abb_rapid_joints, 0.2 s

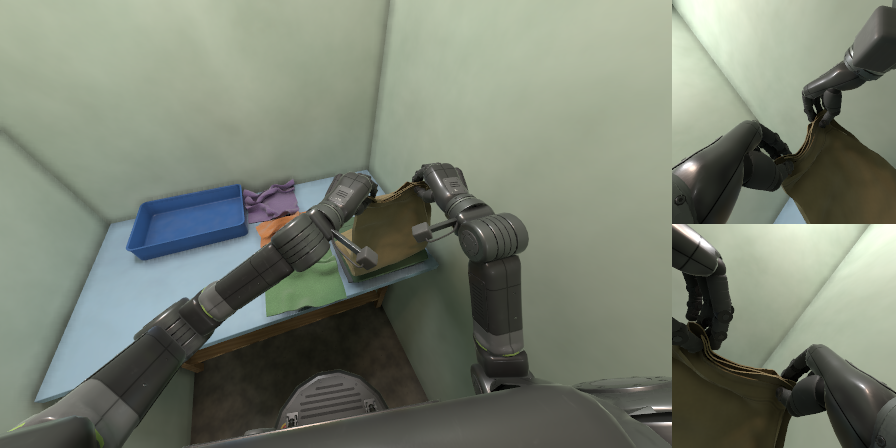R joints 7 18 7 139 14 -64 9, 465 -265 326, 71 2 -71, 71 2 71, 1, tips 14 42 123, 18 58 126, 4 59 127, -13 52 122, -27 53 109. L joints 42 10 -57 119 0 -59 39, 438 -136 325, 54 -46 -71, -54 46 -70, 0, tips 17 -45 122, 22 -61 126, 4 -58 125, -12 -53 121, -28 -54 109. Torso joints 380. Base. Head -8 48. Camera 69 -13 670, 66 -9 -75, -14 -99 0
T_ROB_R: MoveAbsJ [7.1,18.1,6.8,138.7,14.3,-63.5,9.1], vmax, fine, tool0;
T_ROB_R: g_MoveTo 1.5;
T_ROB_R: Set_thumb [13.7,42.3,122.5];
T_ROB_R: Set_index [17.9,58.2,125.8];
T_ROB_R: Set_middle [3.5,59.5,126.7];
T_ROB_R: Set_ring [-13.0,51.6,122.1];
T_ROB_R: Set_little [-27.3,52.9,109.3];
T_ROB_L: MoveAbsJ [42.0,9.9,-57.3,119.3,0.3,-58.5,39.5], vmax, fine, tool0;
T_ROB_L: g_MoveTo 0.0;
T_ROB_L: Set_thumb [17.4,-44.8,122.0];
T_ROB_L: Set_index [21.7,-61.1,126.2];
T_ROB_L: Set_middle [3.9,-58.4,125.2];
T_ROB_L: Set_ring [-12.3,-52.9,121.5];
T_ROB_L: Set_little [-28.0,-54.3,109.1];
Set_torso [379.7];
Set_base [0.0,0.0,0.0];
Set_head [-7.9,48.1];

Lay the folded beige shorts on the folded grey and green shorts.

T_ROB_R: MoveAbsJ [4.7,17.8,6.3,137.0,14.0,-62.2,8.6], vmax, fine, tool0;
T_ROB_R: g_MoveTo 0.0;
T_ROB_R: Set_thumb [18.8,70.4,107.9];
T_ROB_R: Set_index [19.8,39.5,117.4];
T_ROB_R: Set_middle [4.6,46.8,120.6];
T_ROB_R: Set_ring [-12.8,51.0,121.8];
T_ROB_R: Set_little [-27.2,53.4,109.3];
T_ROB_L: MoveAbsJ [40.6,10.4,-58.3,117.8,0.7,-58.3,39.1], vmax, fine, tool0;
T_ROB_L: Set_thumb [18.8,-69.3,108.6];
T_ROB_L: Set_index [20.1,-40.7,117.9];
T_ROB_L: Set_middle [4.2,-50.5,121.3];
T_ROB_L: Set_ring [-12.1,-53.5,121.2];
Set_base [0.0,-0.1,0.0];
